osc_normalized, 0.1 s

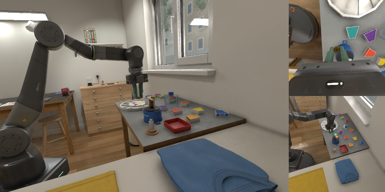R 535 283 124, 0 0 -100, 82 58 0, 20. Camera 652 -452 280, -11 97 -21, 99 10 -8

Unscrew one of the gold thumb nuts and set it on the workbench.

[-0.043, 0.012, -0.084, -0.002, -0.001, -0.300, 0.99]
